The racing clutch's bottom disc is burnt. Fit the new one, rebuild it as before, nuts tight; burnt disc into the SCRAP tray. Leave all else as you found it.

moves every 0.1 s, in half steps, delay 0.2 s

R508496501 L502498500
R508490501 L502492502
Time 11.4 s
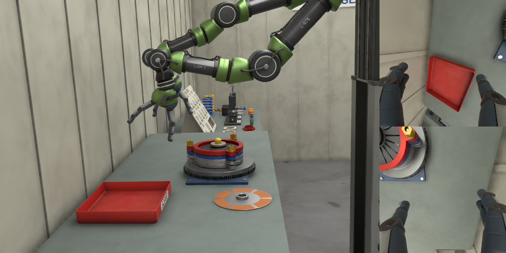C512 R477575698500600500400500503126t500425646i512574647m488574647e537481710 L461575618452588502588548497126t500575645i512426647m488426647e559527615

R508478501e502490502 L502478502e494476500
R508458501e500468500 L504460502e494460500
R508442501e502456500 L504442500e494444500
R512436501e502450502 L504436500e494438500
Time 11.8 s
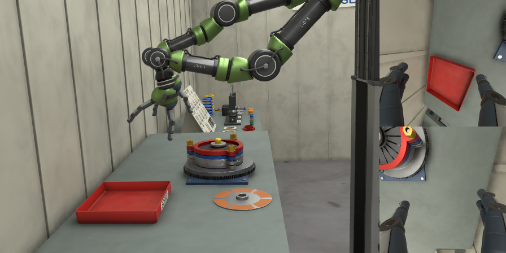C512 R477573698500600500400500503126t500425646i512574647m488574647e537480710 L461573618452588502588548497126t500575645i512426647m488426647e559526615

R516440503e502452502 L504436500e494436500
R518452503e506466502 L502448500e494436500
Re506488502 L502466502e494454500
L502484502e494472500
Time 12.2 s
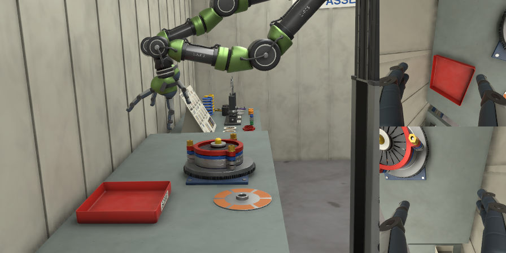C512 R476563697499600500400499503126t500425646i512574647m488574647e536470709 L462564618452588502588548497126t500575645i512426647m488426647e559518615

hold
hold
hold
hold
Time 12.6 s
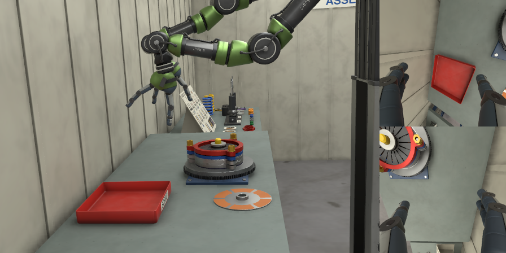C512 R477562698501600500400501503126t500425646i512574647m488574647e537468710 L461561618452588502588548497126t500575645i512426647m488426647e559513615

hold
B498503499
R508494501 B492511495
B483524489
B475535484
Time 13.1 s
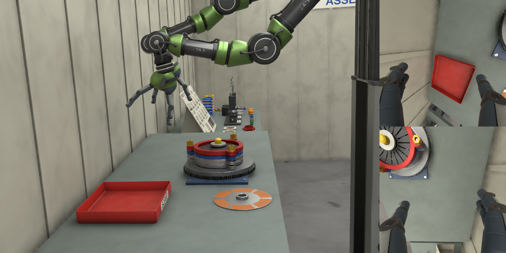C512 R477561697501600500400501504126t500425646i512574647m488574647e537468709 L462561618452588502588548497126t500575645i512426647m488426647e560513615

B470543481
B468545480
B470542481
B476533485
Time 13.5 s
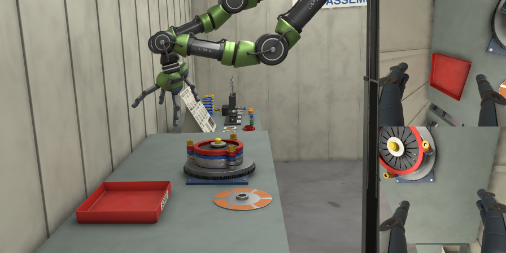C512 R487562691501600500400501508126t500425646i512574647m488574647e548467700 L468561613453588504588548493126t500575645i512426647m488426647e567513604

B485521490
B495508495
hold
hold
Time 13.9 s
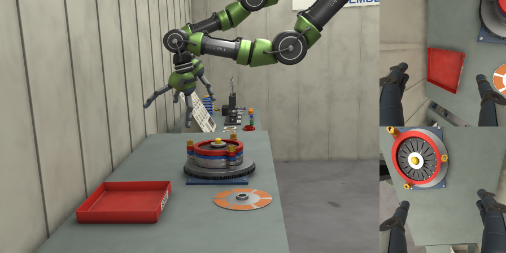C512 R500560680500600501401500512126t500425646i512574647m488574647e560469689 L478561603452588507587548489126t500575645i512426647m488426647e573512593

hold
hold
hold
hold
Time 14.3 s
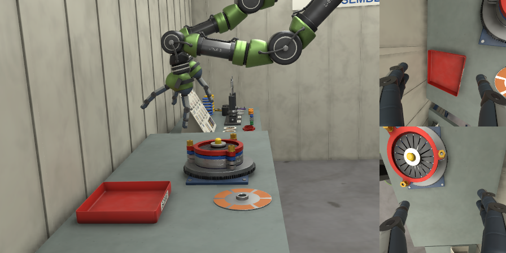C512 R498562685501600500401501513126t500425646i512574647m488574647e560469690 L475561607453588506587547488126t500575645i512426647m488426647e573512593

hold
hold
hold
hold
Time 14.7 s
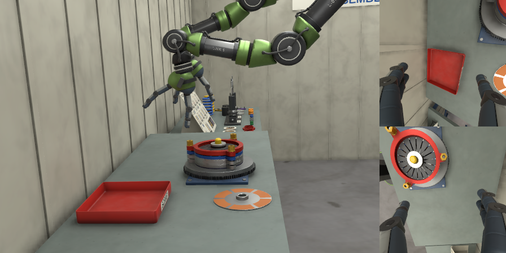C512 R499561682500600500401500513126t500425646i512574647m488574647e560468689 L477561604452588506587548489126t500575645i512426647m488426647e574513593

hold
hold
hold
R510496499
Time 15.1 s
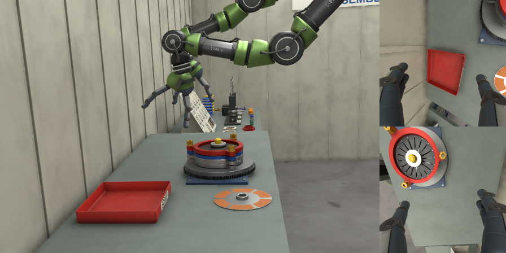C512 R499561683501600500401501513126t500425646i512574647m488574647e560468689 L476561606453588506587548489126t500575645i512426647m488426647e573513593

R506500506500504502500
R505508514500508502500
R502516522502516504500
R502524530502524506500e518564521
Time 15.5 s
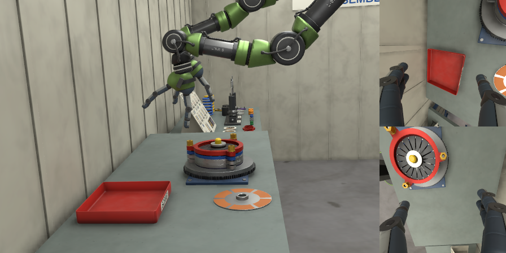C512 R499561683500600500401500513126t500425646i512574647m488574647e560468689 L476561605453588506587548489126t500575645i512426647m488426647e573513593

R503532538505532508500e524578526
R506538548505538508500e535584531
R512544555505546508500e541592535
R519546561505552510500
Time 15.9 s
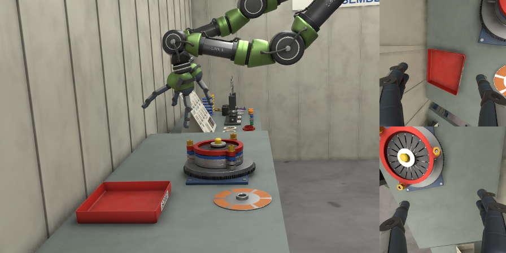C512 R498565687498600502403498524126t500425646i512574647m488574647e563476692 L476561605453588506587548489126t500575645i512426647m488426647e573512593

R527548566503556508500
R537546567503560508500
R547542566501562508500
R559538564500564506500
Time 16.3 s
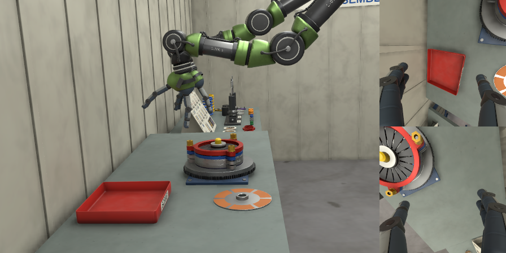C512 R499573696495600505413493549126t500425646i512574647m488574647e571493698 L476561605453588506587548489126t500575645i512426647m488426647e573513593

R571532561498564504500
R580526554496564502500
R590520545496562500500
R595512537494560498500
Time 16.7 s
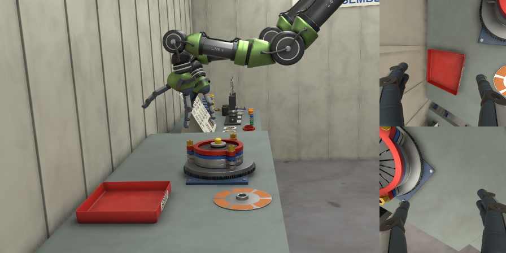C512 R507580707494600508436490576126t500425646i512574647m488574647e584509704 L476561605453588506587548489126t500575645i512426647m488426647e573513593

R597504529494554498500
R596498521492550497500
R591494513492544497500
R583492508492538497500
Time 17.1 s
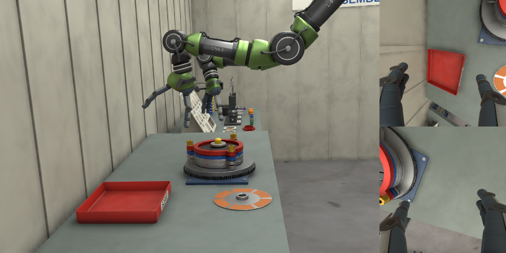C512 R521582713496600506465493593126t500425646i512574647m488574647e602523706 L476561605453588506587548489126t500575645i512426647m488426647e573513593

R573490504494532496500
R560488499494526496500
R546490498496520498500
R532492497496512498500
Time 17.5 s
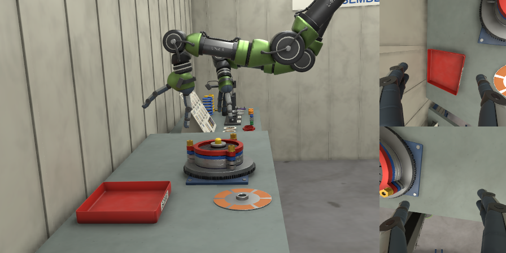C512 R535581715499600502486498599126t500425646i512574647m488574647e616530705 L476561605453588506587548489126t500575645i512426647m488426647e573513593

hold
hold
hold
hold
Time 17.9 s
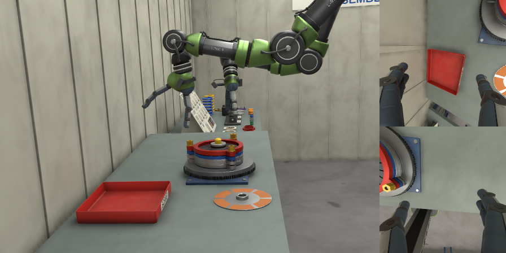C512 R540580715500600500495500600126t500425646i512574647m488574647e621532704 L476561605453588506587548489126t500575645i512426647m488426647e573512593

hold
hold
hold
R504496500
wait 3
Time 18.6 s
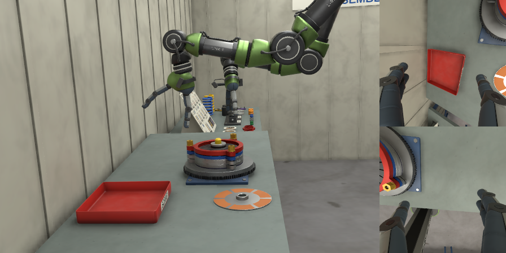C512 R541580715500600500495500600126t500425646i512574647m488574647e622532704 L476561605453588506587548489126t500575645i512426647m488426647e573512593

R494502478t500504500i500496500m500496500 L521508492501520508500t500496500i500504500m500504500
R486504453t500512500i500488500m500488500 L539516487499544514500t500488500i500512500m500512500
R476506422 L555526480493576511500t500488500i500512500m500512500
R470508400t500511499i500490499m500490499 L560526477488600499500t500489500i500511500m500511500
R465510384t500511499i500489499m500489499 L560528475480616481500t500489500i500511500m500511500
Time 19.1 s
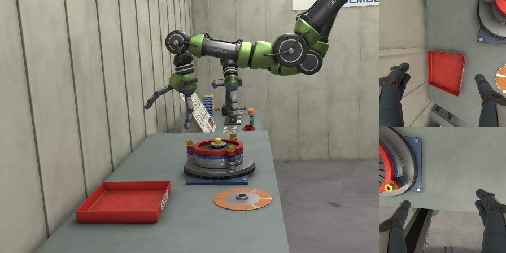C512 R540580713500600500495500600121t500430646i512568647m488568647e621532704 L478562605451586511584550481122t500570646i512431647m488431647e577516592

R460512379t500511500i500489500m500489500 L558528477478622470500t500489500i500511500m500511500
R458512375t500512500i500488500m500488500 L559528479473624468500t500489500i500511500m500511500
R458512375t500505501i500496501m500496501 L561528481474624474500t500489500i500511500m500511500
R460510375500500502500t500517499i500487500m500487500 L563528483475626484500t500489500i500511500m500511500
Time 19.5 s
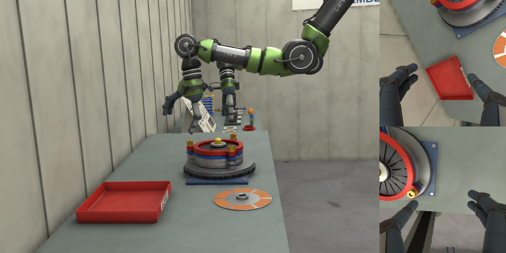C512 R534582696500600500495500600092t500445645i512554646m488554646e619532699 L488566602467590528561543434093t500556646i512446647m488446647e581519590

R462510375t500505500i500495500m500495500 L565528483475626492500t500489500i500511500m500511500
R464510376t500514498i500488499m500488499 L567528481476626500500t500489500i500512500m500512500
R465508380t500496500i500501500m500501500 L565528481478626504500t500488500i500512500m500512500
R468508394 L565530483479626508500t500488500i500512500m500512500
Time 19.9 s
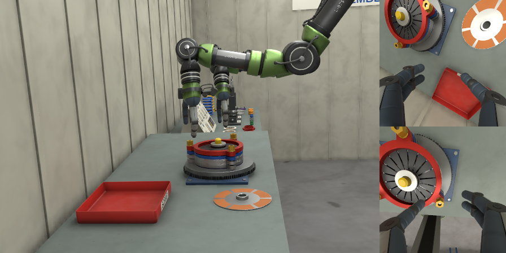C512 R527584676500600501495499600067t500458645i512543647m488543647e613530694 L497572599497596527507527404067t500542646i512459647m488459647e584521591

R473506414 L565530483481624510500t500495499i500504499m500504499
R483504443 L565530483485608511500t500483495i500513497m500513497
L565528483489588511500t500496499i500503499m500503499
L565528481493556509500t500487496i500511498m500511498
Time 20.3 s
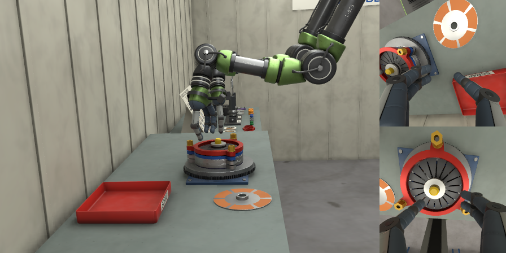C512 R522586658500600501495499600070t500456645i512543647m488543647e607526688 L508577596509599513442516420042t500530646i512471647m488471647e598529590

L565528481t500505502i500498501m500498501
L565528483t500505502
L559526483
L543518489i500498501m500498501
